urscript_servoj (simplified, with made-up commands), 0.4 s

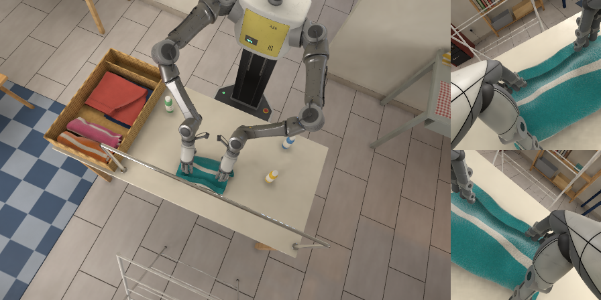R joints 82 36 -110 82 56 -33 82, 747 -82 858, -14 8 -99, 97 19 -12, 104, tips 9 -10 133, 25 112 135, 7 113 136, -12 113 132. L joints 75 36 -99 90 45 -54 102, 717 72 859, -11 -12 -99, -98 -14 12, 104, tips 9 10 133, 25 -111 135, 7 -113 135, -12 -113 132. Torso joints 779. Base. Camera 1134 121 2218, -35 -5 -93, -39 92 10
right: servoj([1.4260, 0.6239, -1.9245, 1.4302, 0.9722, -0.5711, 1.4258])
right: rq_move(0)
right: set_thumb([0.009, -0.010, 0.133])
right: set_index([0.025, 0.112, 0.135])
right: set_middle([0.007, 0.113, 0.136])
right: set_ring([-0.012, 0.113, 0.132])
left: servoj([1.3071, 0.6344, -1.7336, 1.5647, 0.7776, -0.9430, 1.7811])
left: rq_move(0)
left: set_thumb([0.009, 0.010, 0.133])
left: set_index([0.025, -0.111, 0.135])
left: set_middle([0.007, -0.113, 0.135])
left: set_ring([-0.012, -0.113, 0.132])
set_torso([0.779])
set_base([0.000, 0.000, 0.0000])

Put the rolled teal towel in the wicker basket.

right: servoj([1.3541, 0.6154, -1.8976, 1.4032, 0.8209, -0.5630, 1.5012])
right: set_thumb([0.009, -0.009, 0.133])
right: set_middle([0.007, 0.112, 0.136])
left: servoj([1.2657, 0.6133, -1.7554, 1.5402, 0.6687, -0.9316, 1.8433])
left: set_thumb([0.009, 0.010, 0.134])
left: set_index([0.025, -0.112, 0.135])
left: set_ring([-0.012, -0.114, 0.132])
set_torso([0.777])
